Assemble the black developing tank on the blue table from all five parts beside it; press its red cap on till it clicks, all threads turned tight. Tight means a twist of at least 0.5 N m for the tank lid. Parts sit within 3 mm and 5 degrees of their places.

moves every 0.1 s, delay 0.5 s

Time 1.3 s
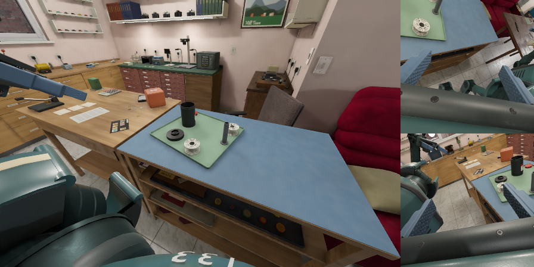C536 R556533265421506561561508579110e603599205 L438522313583551523546462420110e380560264

hold
B500501499
B500505498
B501510495
B502516493
B502520491
B502524489
B503528487
B503531485
B503534484
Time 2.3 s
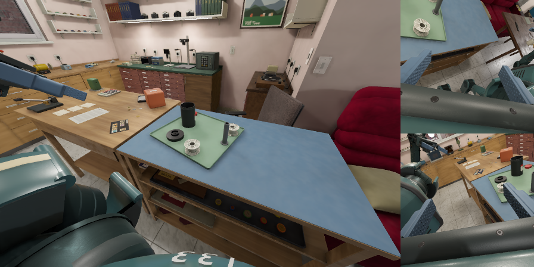C536 R556533266421506561561508579110e603599205 L438522313583551523546462420110e380560265

B503535483
B504536483
B504536483
B504536483
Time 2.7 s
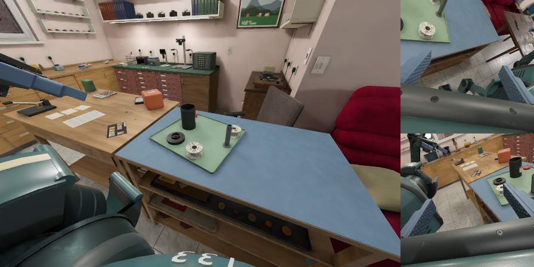C536 R556533266421506561561508579110e603599205 L438522313583551523546462420110e380560265

B503535483
B503533485
B503530486
B503527487
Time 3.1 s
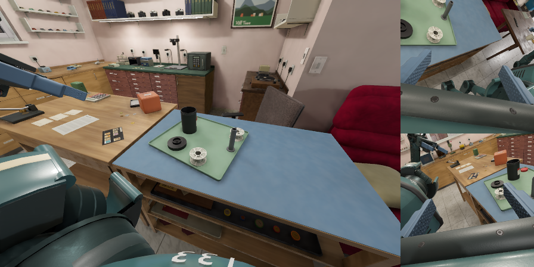C536 R556533265421506561561508579110e601599206 L438522313583551523546462420110e379560267

B502523489
B502519491
B501515493
B501510495
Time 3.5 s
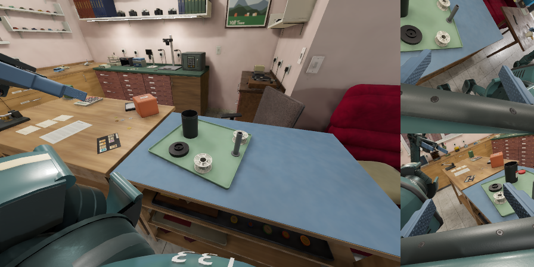C536 R556533265421506561561508579110e603599205 L438522313583551523546462420110e380559264

hold
hold
hold
hold
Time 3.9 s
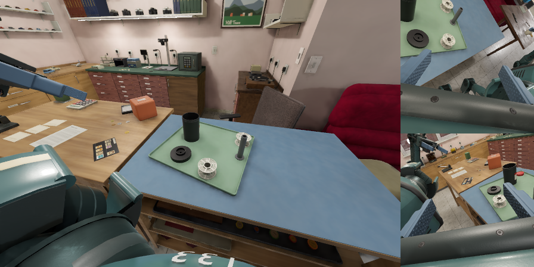C536 R556533265421506561561508579110e603599205 L438522313583551523546462420110e380559264

hold
L504503508499498503480
L510506517498497506500
L515512527497495509500
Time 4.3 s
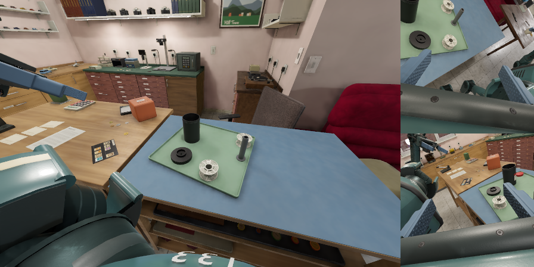C536 R556533265421506561561508579110e603599205 L438522313583551523546462420110e380560264

L519517534497493512500
L523521537498493514500
L524524537499493515500e503479531
L525527535500494514500
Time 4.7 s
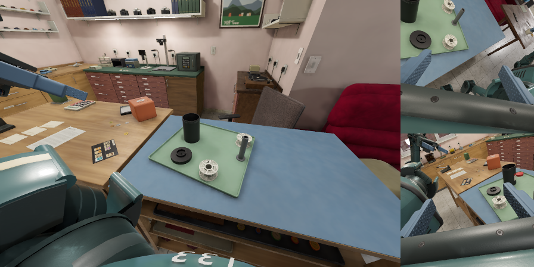C536 R556533266421506561561508579110e603599205 L439523315581553524548462421106e380559265

L526529534501496513500
L526531530502498513500
L527532527503499512500
L529534524504500510500
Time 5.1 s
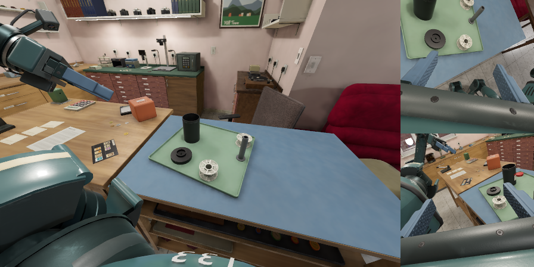C536 R556533266421506561561508579110e603599205 L447530328569567527560468427090e379550273

L530536520505501509500
L532537515505503508500
L533537511505505506500
L533538506504506504500
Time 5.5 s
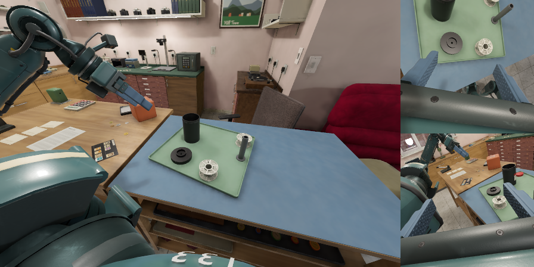C536 R556533265421506561561508579110e603599205 L458543343552580531570482431090e382542287

L533538501504506503500
L534538495504507501500
L535537491503508499500
L534536486502509498500
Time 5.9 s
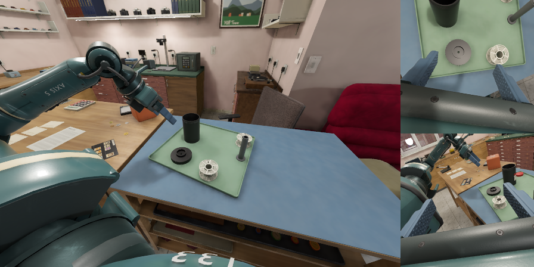C536 R556533265421506561561508579110e603599205 L473561352540585535569497428090e389540302

L533534482501509497500
L532531479500509496500
L529527477500508495500
L522520480500506495500
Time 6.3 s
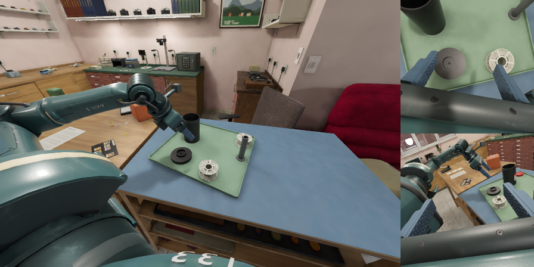C536 R556533265421506561561508579110e603599205 L486576353540584536563504422090e393541310

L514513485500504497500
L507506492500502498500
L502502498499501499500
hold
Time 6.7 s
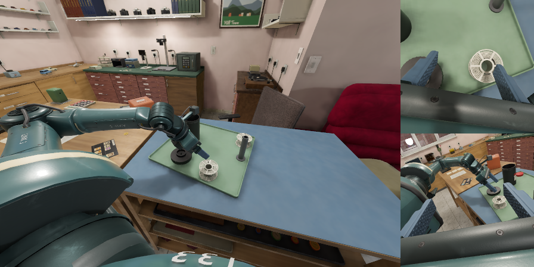C536 R556533265421506561561508579110e603599205 L503593344549581531550502414090e401547319

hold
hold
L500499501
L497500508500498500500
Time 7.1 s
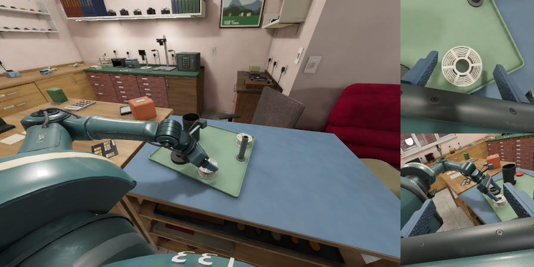C536 R556533265421506561561508579110e603599205 L508597339554579528546500411090e403548320

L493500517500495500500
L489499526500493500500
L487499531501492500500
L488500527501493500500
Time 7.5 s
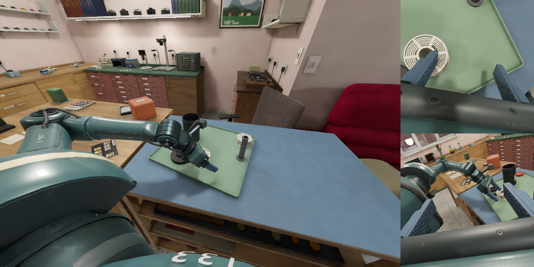C536 R556533265421506561561508579110e603599205 L508598339554579528546500411090e403548320

L492502519500495500500
L496502510
hold
hold
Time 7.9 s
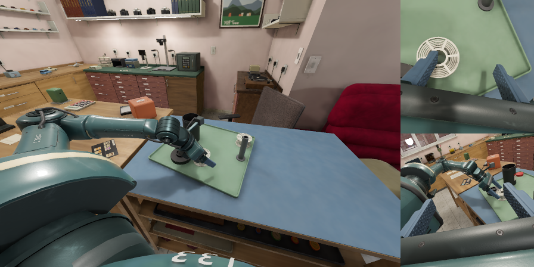C536 R556533265421506561561508579110e603599205 L505597346553579531551499414090e402548319

hold
hold
L501506503500499501500
L502513505
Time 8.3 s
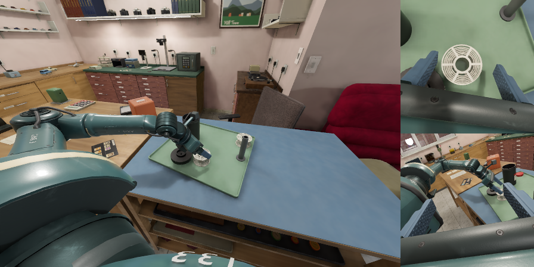C536 R556533265421506561561508579110e603599205 L501598354550579535558500418090e401547318

L503518505e505503505
L503519505e505501505
L503516503
L502512502
L501506501
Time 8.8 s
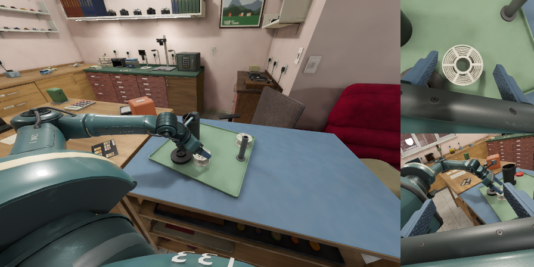C536 R556533266421506561561508579110e603599205 L501599355549579536558500419090e401547319

L500502500
hold
L500500500500500500481
L500500500
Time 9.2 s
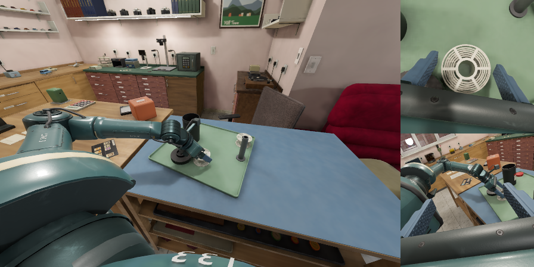C536 R556533265421506561561508579110e603599205 L503607357549580536558500419090e403549321

hold
hold
hold
hold
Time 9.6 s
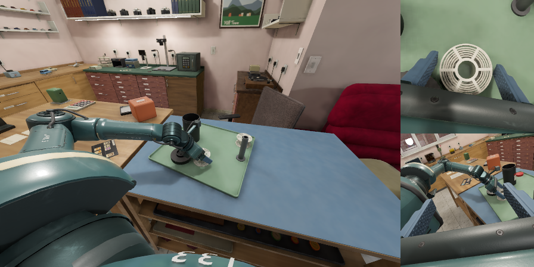C536 R556533265421506561561508579110e603599205 L503608357549580536558500419090e404549321

L500490500
L501478500
L505465500
L511457501
L520455502500501500500
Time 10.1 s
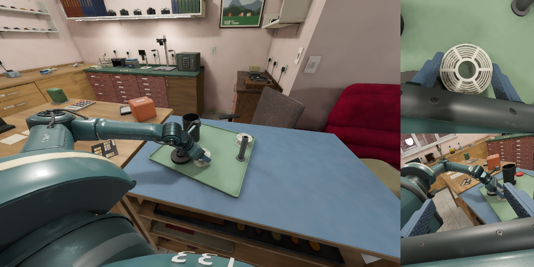C536 R556533265421506561561508579110e603599205 L503608357549580536558500419074e404549321

L529458503
L537463504
L542469505
L546476506501500500500e547495524
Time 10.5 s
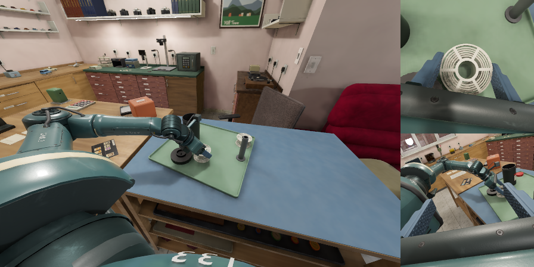C536 R556533266421506561561508579110e603599205 L504599357549580536558500419074e404548321

L549482506
L549488505
L546494505
L535500504
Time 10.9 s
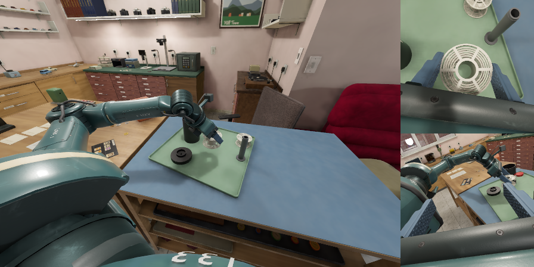C536 R556533266421506561561508579110e603599205 L516581358549580535558500418074e415547329

L522505503
L510505501
hold
hold
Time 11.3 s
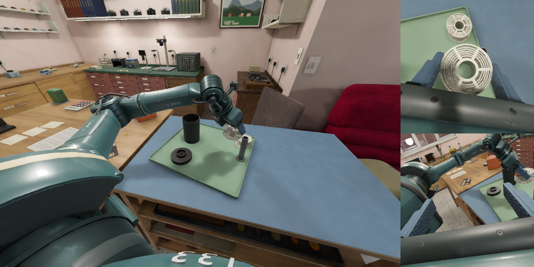C536 R556534265421506561561508579110e602600205 L540573361549580535557500418074e441546340

hold
L502504498
L503508495
L502510496500501500500
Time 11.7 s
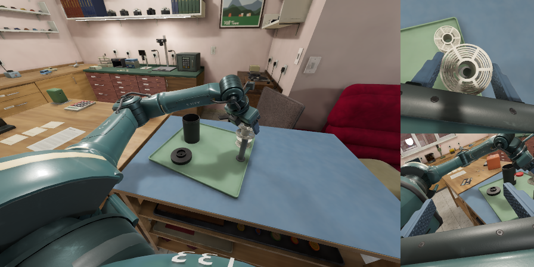C536 R556534265421506561561508579110e602600205 L548575362549580535558500418074e447547341

L500510499
L500511500
L500511500
L500509500
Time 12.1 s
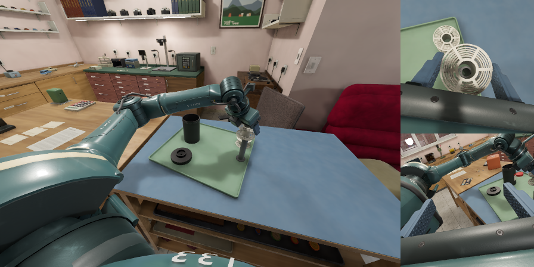C536 R556534265421506561561508579110e602600205 L549576361549580535557501418074e447547341

hold
hold
hold
L500512500
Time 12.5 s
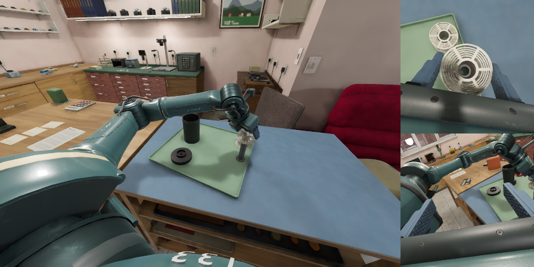C536 R556534266421506561561508579110e602600205 L549580361550579535557501418074e447549341

L500523500
L500534500e498510499
L500541500
L500542500
L500539500
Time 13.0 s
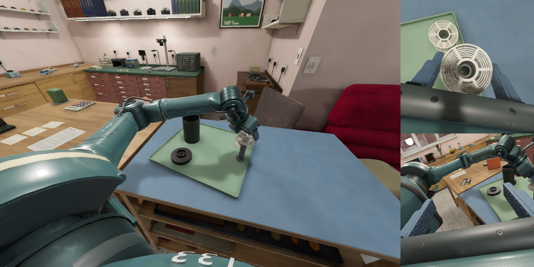C536 R556534266421506561561508579110e602600205 L549581361550579535557501418074e447550341

L501532500
L501522500
L500512500
hold
